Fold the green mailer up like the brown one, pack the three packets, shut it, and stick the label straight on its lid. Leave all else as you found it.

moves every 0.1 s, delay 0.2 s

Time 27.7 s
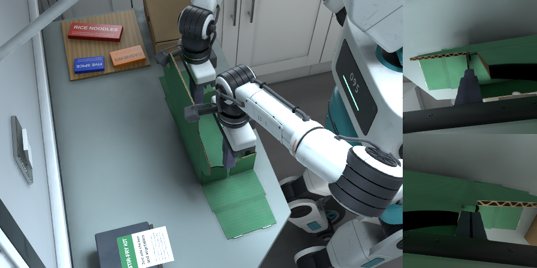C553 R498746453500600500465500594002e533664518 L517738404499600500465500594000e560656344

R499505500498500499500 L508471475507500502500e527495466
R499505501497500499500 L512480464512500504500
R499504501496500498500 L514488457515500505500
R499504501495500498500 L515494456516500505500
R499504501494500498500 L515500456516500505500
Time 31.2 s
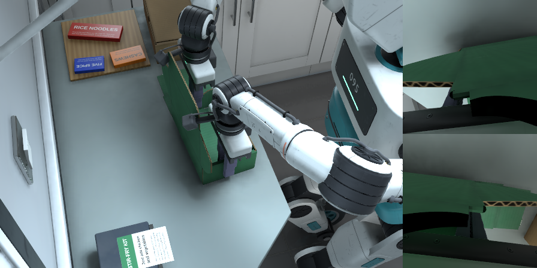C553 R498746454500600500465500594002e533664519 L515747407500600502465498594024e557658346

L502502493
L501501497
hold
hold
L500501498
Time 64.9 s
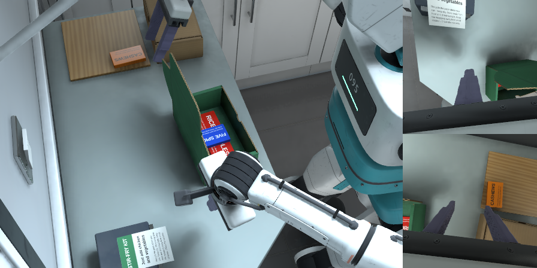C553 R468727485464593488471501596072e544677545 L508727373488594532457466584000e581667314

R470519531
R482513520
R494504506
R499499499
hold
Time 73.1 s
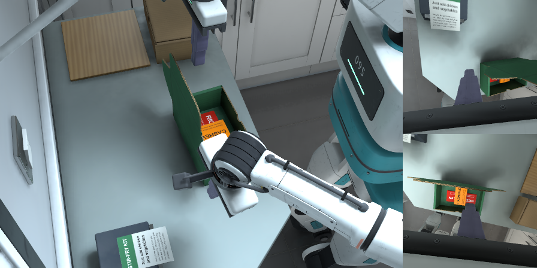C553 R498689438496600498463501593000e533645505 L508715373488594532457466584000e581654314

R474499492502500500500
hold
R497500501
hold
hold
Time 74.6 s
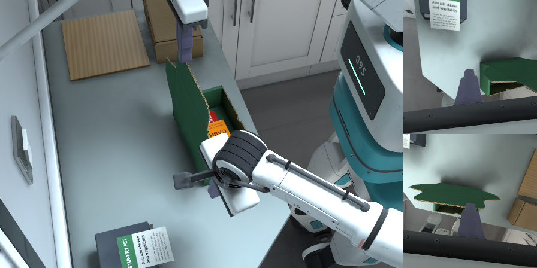C553 R494688437498600499464500593000e532645497 L508714373488594532457466584000e581654314

R516529506495500514500
R512531504495500513500
R507529502495500512500
R504527501495499512500
R499527500496499511500
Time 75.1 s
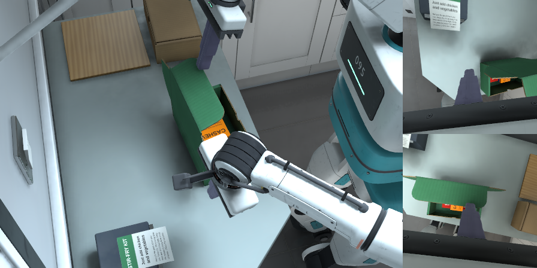C553 R502699441475596491464500593000e536646517 L508715373488594532457466583000e581654314

R496523499497500508500
R497501499500500499500e501498499 L499501502
R499476500503500491500 L499500505
R497463499505500487500 L499500506
R493465499505500486500 L499500506
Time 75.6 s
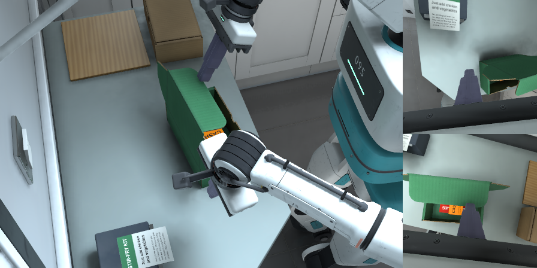C553 R502705441466593487463500593000e537649524 L508715373488594532457466584000e581654314

R485476509502500487500 L499500505
R478489523498501489500 L499500505
R473500534495502491500 L499500506
R471505538494502492500e498515519 L499500507
R471507538494502493500e499515518 L499500506
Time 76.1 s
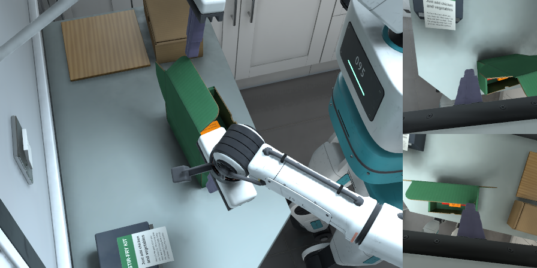C553 R494692447488599489465506593000e535647517 L507714376488594532457466584000e579653315

R471510536494502493500e497516513 L499500505
R473521528493502492500 L499500505
R477533517492502491500 L499500505500499501500
R482542504492502491500 L499500505
R487543496493502492500 L500499505
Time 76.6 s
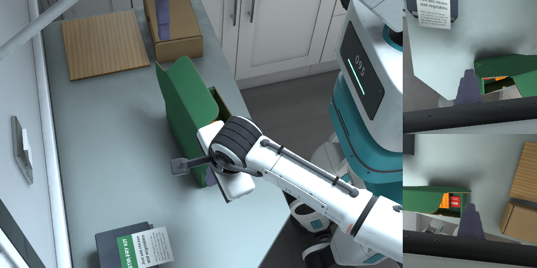C553 R479700464504597476470524593000e533657525 L507714379488594532456466583000e578652317

R493528495496502495500 L500500503
R497509498498501499500
hold
hold
R495500493501497500500 L501500502501498500500
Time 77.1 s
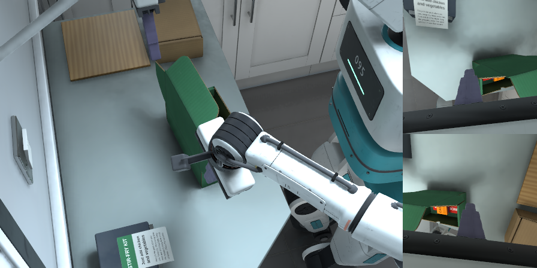C553 R474714464513594467476535591000e528667524 L506714381487594532456466583000e577652317

R492500487501495500500 L502500504501495500500
R498500488500496500500 L504500506500496499500
R506500495 L506500508
R512500500 L509500511
R515500501 L511500511
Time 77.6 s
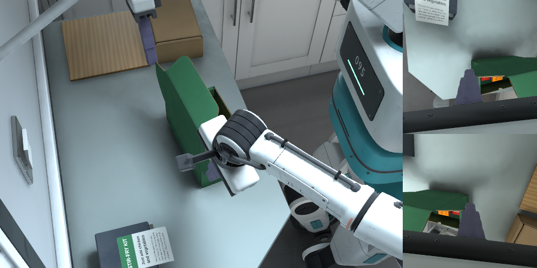C553 R473714459514594469471534589000e526667518 L508714383486594532452466581000e578651317

R520501499500499500500e509497517 L513501514e505494502
R524501498 L515501518
R527502494 L514502523
R525502489 L510502525
R522502485 L505502525
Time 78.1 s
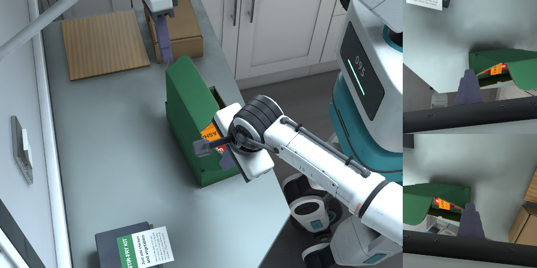C553 R483715461513594469471533590000e530666527 L515715390486594531452466581000e579649318

R519502482 L500502526
R514502479 L494502525
R509501480 L490501520e488493516
R501501497 L498500503e500496502
R495500516 L508500485
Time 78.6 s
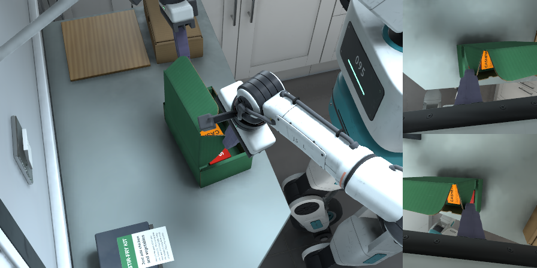C553 R493715452514594469470534589000e531666530 L515715403486594531452466581000e574646325

R488500522 L508500476
R482499519 L502499473
R477499515 L496499473500500500500
R477499510 L492499476
R486500506 L494500485
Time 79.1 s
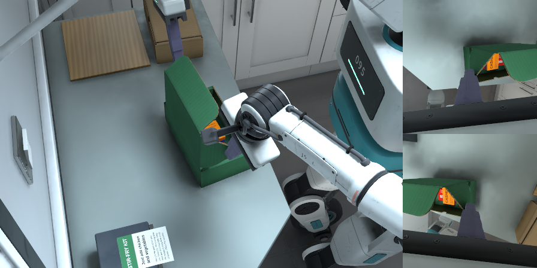C553 R487715459514594469471534589000e532667531 L517715394486594532452466581000e578647320

R495500502
hold
hold
R494500490 L489500503
R489499480e491495479 L478499507500499500500e485495514
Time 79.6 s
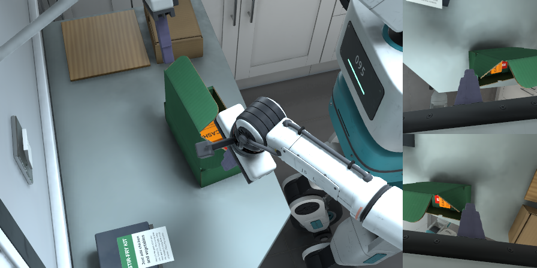C553 R482715461514594469470534589000e530667528 L515715389486594532452466581000e580650317

R487500476e490495474 L474499509e482495517
R489499478 L476499509e483498516
R497500482 L484500510
R503500486 L492500512
R507500489 L498500513
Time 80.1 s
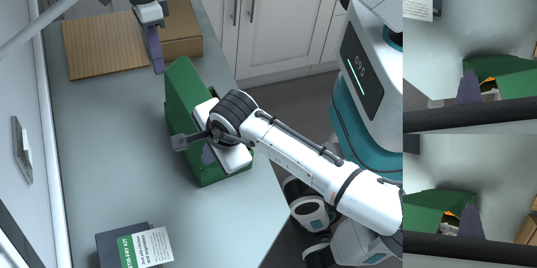C553 R477715451515594469470534589000e526666518 L504714393486594531451466580000e573649324

R508499491 L499499512
R507499491 L498499511
R505499491 L497499509
R505500493 L499500507
R507501496 L502501507
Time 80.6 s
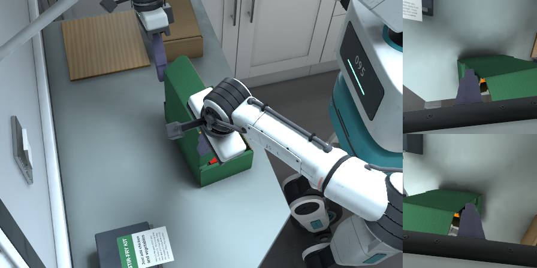C553 R480715447514594470471533590000e526666516 L502715398486594531451467581000e569648328

R514503500 L510503509501500501500
R521505503 L517505513
R524508504 L520508515e506495498
R524511504 L520510515
R523514503 L519513514
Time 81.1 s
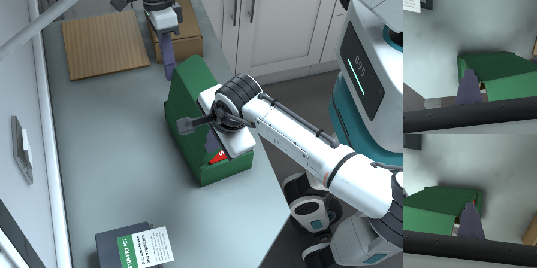C553 R485716449513595470471532590000e527666521 L508716401486594530451467581000e570647328

R522517502 L517516513
R520519501e506507514 L514519512
R518521501e506505512 L512521511
R515522499e504508510 L509522510
R511521498 L506520509
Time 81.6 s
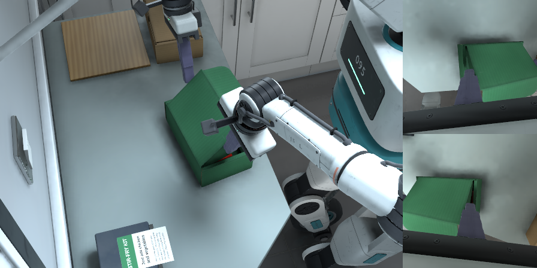C553 R495724454512595470471532590000e532669532 L517724405485594529451467581000e572645327

R504505496 L500504505
R497488496 L495487500
R491483502 L496482491e510499492
R486487510499500499510 L504487485e516500487
R473490508498505497500 L522493492501502502500e519500485
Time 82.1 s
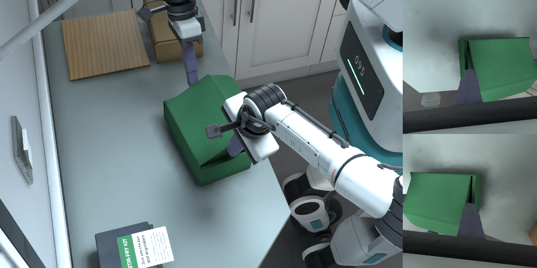C553 R496726454514594470470533590000e533670534 L519726405486594530451467581000e571646326

R463490500496510494534 L538496505501505502500e520497487
R468493494495512492500 L544496514502506502500e517494492
R480497491495512491540 L542496519503506500500e511495497
R496501488495513491540 L531495531505506495500e494496508
R508505485494513491540 L520494542507505489500
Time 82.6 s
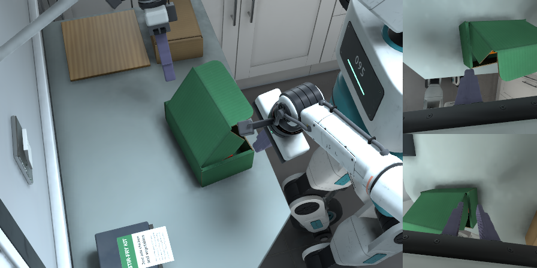C553 R481721455519590462487541590042e529670527 L535722407485593534458463583000e581645320

R514507485494512491539 L512494548508504486500
R515507486495511491500 L507494546508503487500
R510504490497507494500 L504496528505502492500
L501499510
L500500501
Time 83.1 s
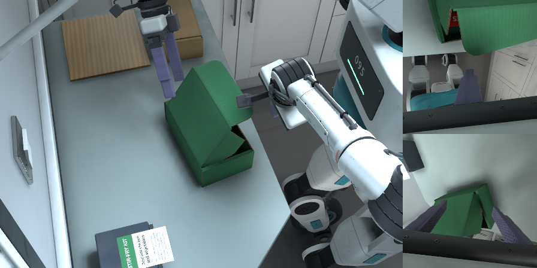C553 R486724447524583449515549586110e528675528 L543719429505589545457461581000e570645329

L500500499501500500500
hold
L500500500
hold
R507502496 L498500504
R518506489502500501500 L494501511e494495512
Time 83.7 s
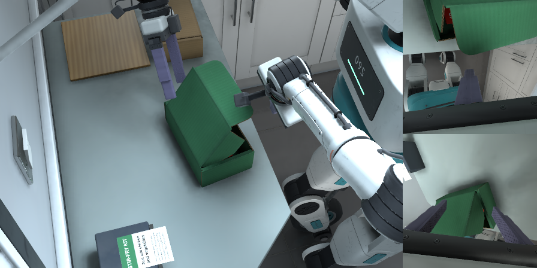C553 R487723447524582449515549586110e529675529 L543719429506588547457460581000e568646330

R521510488503500502500 L493501513500499500500
R517513493502499501500 L494500509
R510513496504499502500 L497500505
R504511497509500504500e498488492 L498500502500500500500
R503510497513500505500
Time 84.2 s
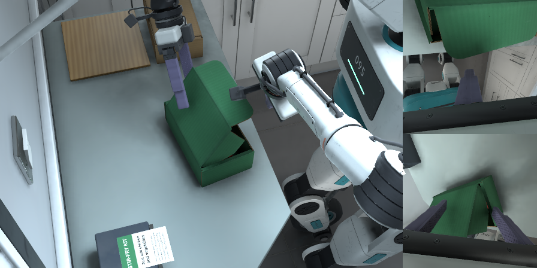C553 R494727443523584451514547587110e530675531 L541719434506588546456461581000e565644335

R503511497514500506500 L500500499
R502512498514500506500
R502512498514500506500
R502511499511500505500 L496505499
R502509499506500502500 L491514496
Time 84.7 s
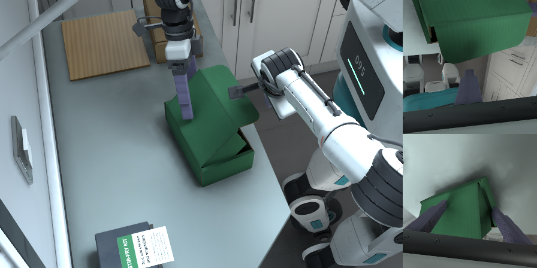C553 R495731442513595471510528596110e528667524 L540719434506588546456461581000e565644335

R501507500 L486520494499500501500
L484521493498499503500
L483518492497498507500
L479515491496497511500
L475509489495497513500e508484508
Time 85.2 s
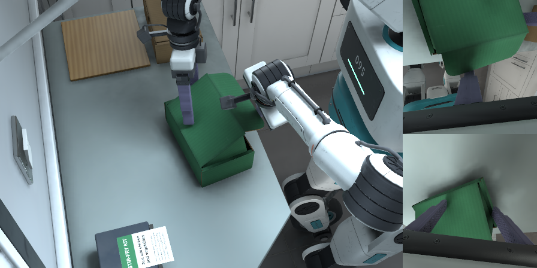C553 R496732441508598481509518598110e527664519 L536727432504589545457461581000e562647335

L473503488495497513500e509481510
R503509501504498500500 L479500491496497510500e507485508
R504512501509498502500 L489499496498498506500e504492505
R504513501511498502500 Le503497503
hold
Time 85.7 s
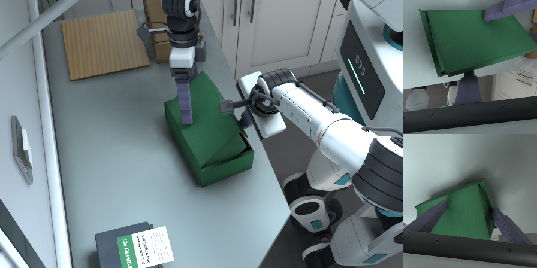C553 R495731441507598479510520597110e527664520 L525732427485591538461459582000e565641339

R502510501506499500500 L502497500
R502509501505499500500 L510493504
R502509501505500500500 L515491507
R501510501506500501500 L516490508
R501511501507500502500 L514488507
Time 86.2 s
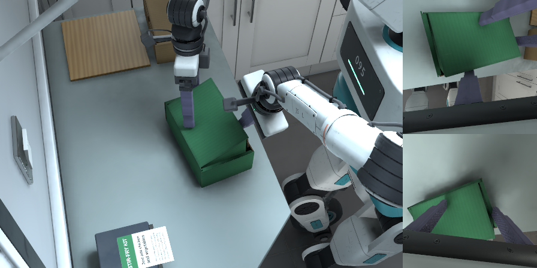C553 R496733441504599489508511599110e527662515 L526730428482591537461459582000e567639340

R501511501508500502500 L511486504
R501510501507500502500 L506488503
R501509501 L502494501
hold
hold
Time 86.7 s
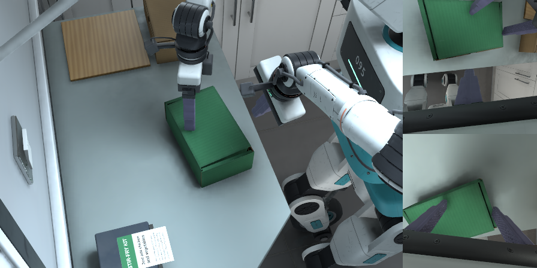C553 R496734441499600498508502600109e526660510 L533724431482591537461459582000e570635341

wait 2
R501504501 L492497490494506502510
R501500501 L486494480489511505508e500499500
R501496501 L483492477487513506500e501498500
R501492501500500499496 L484492477487513506510e501498501
R500490500499499499500 L484492477487513506500e501498502
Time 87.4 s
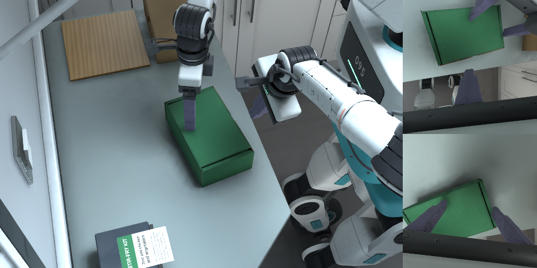C553 R496734441499600499508501600110e526660510 L530722427482593531469465588000e570636340

R499491500498498499487 L484492477487513506513e502497502
R500493500496497499500 L484493477487513506500e502497502
R500495500495496499492 L485494477487512506503
R501498501494495499500 L485494477487512507500
R501499500494494499491 L485494477487513507503
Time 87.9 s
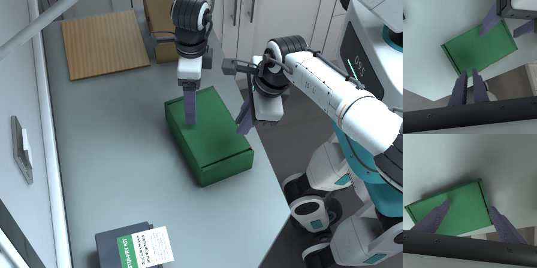C553 R496730441501600496505504600097e527659512 L522718414477597513496486599013e571635340

R501499500494494500500 L486495477488513506500
R500499500494495499491 L487497477488512506503
R500499500494495499500 L488498477487512506500e505496500
R501499500494495499491 L489498478487513506503e506495500
R501500501494495499500 L490499478487513506500
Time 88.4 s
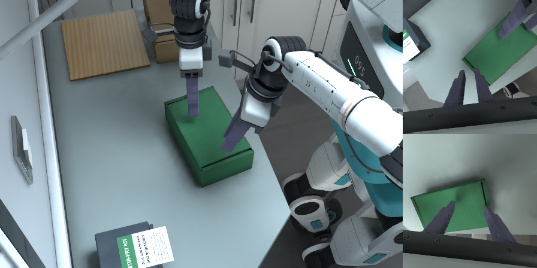C553 R496729441503599485495515599071e528662518 L514715401467594497520510597022e573634339

R500500501494494499491 L490500478487512506503
R500500500495494499500 L490500478487512506500
R501500500495495499491 L491501478487513506503
R501500500494495499500 L492502478488513506500
R501500500494495499491 L492502478488513506504
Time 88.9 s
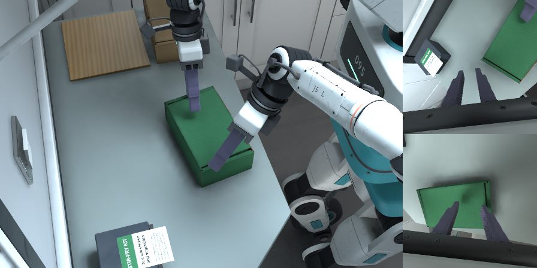C553 R497728441508597475485526595053e528666524 L509714389455588484540536584028e576633338

R500500500494495499500 L493503479487513506500
R500500500494495499492 L493503479487512506503
R501500501494495499500 L493503479487512506500e504510484
R500500501494494499491e502504506 L493504478488513506503e502518477
R500500500495494499500 L493505478488513506500e503520475
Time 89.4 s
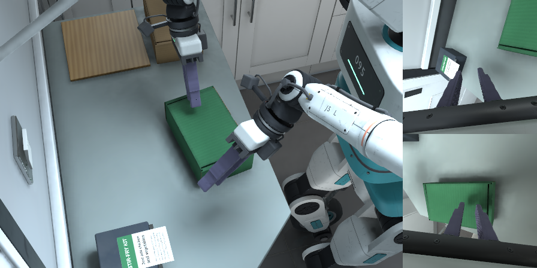C553 R497728441512593465477537590027e529670528 L505716377441577477553559561038e579634332

R500501500495495499491 L493504478487513507503e504524474
R501501500494495499500 L492505478487512507500e505531471
R501500500494495499492 L488507478488512506500e505537470
R501499500494495499500 L478514479490510505500e499542474
R500500500495495499500 L472519482493507504500e494541481
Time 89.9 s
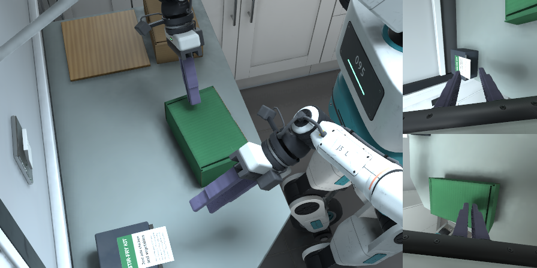C553 R497729442518588457469547583008e530674531 L501718365427564476557577531044e582647318

R500501501497497500500 L480514489e495526491
L493505496499501501500e498509498
Le500501500
hold
L498501499
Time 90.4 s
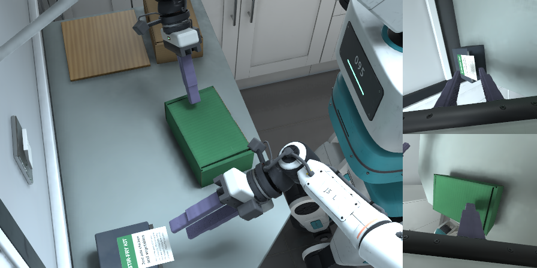C553 R498729442522585452464553577000e530676532 L491725357421557478555582515044e581663310

L492505497
L485509495
L484511496
L485510496
L487510497
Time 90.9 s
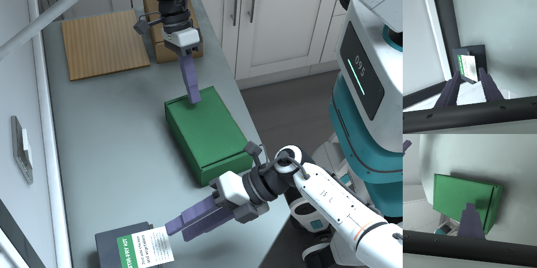C553 R498728442522585452464553577000e530676532 L488727356421557478555582515044e579664310

L488508497500500500500
L493505498
hold
L500500500
L500500500500500500469
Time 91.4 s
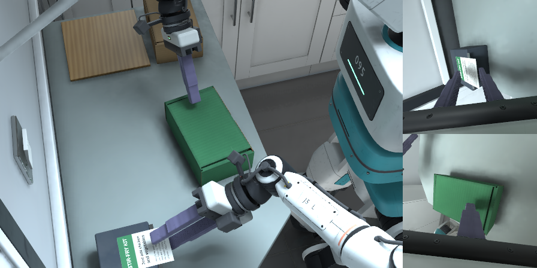C553 R498728442522585452464553577000e530676532 L482731354421557478555582515044e576666311

hold
hold
hold
hold
hold
hold
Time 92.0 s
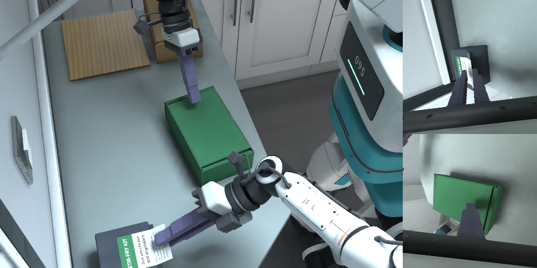C553 R498728442522585452464553577000e530676532 L482731354421557478555582515013e576666311

hold
L500500500500500500497
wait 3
L500500500500500500497
hold
L500500500500500500497
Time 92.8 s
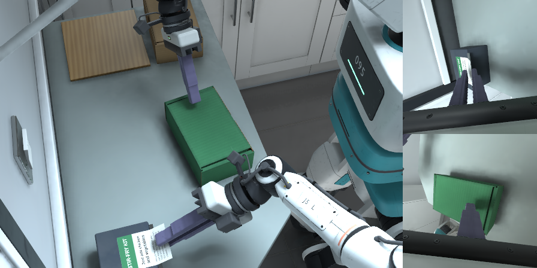C553 R498728442522585452464553577000e530676532 L482731354421557478555582515004e576666311

hold
L500497500
L498491500
L497484500
L497481499
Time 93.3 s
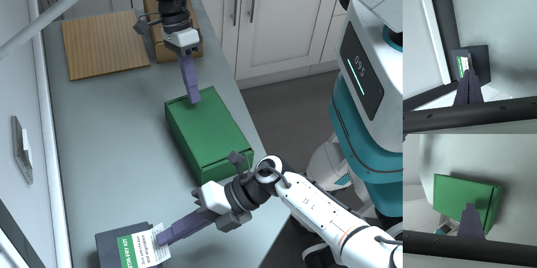C553 R498728442522585452464553577000e530676532 L481730354421557478555582515000e576666311

L501479500
L506473501e510486500
L512470505
R500500500 L517469509500499499500
L520474519501498497500
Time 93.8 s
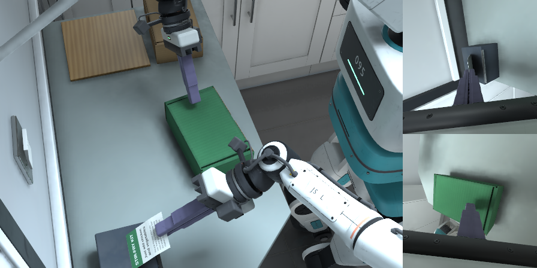C553 R498728442522585452464553577000e530676532 L482718354421557478555582515000e579661311

L523483532502497496500
L525491541502496494500e483474527
L525495543502496493500e480474533
L525497544502496494500e480476536
L525498544502496494500e481479538
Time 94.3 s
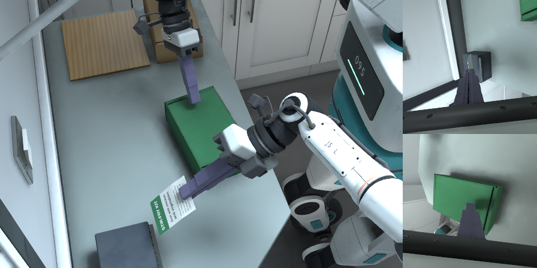C553 R498728442522585452464553577000e530676532 L494708370426563476560577520000e578650318

L524497545502496493500e482481539
L524497545503496493500e484484540
L521499546503496494500e484486543
L515501548502497494500e484490546
L506504549501498495500
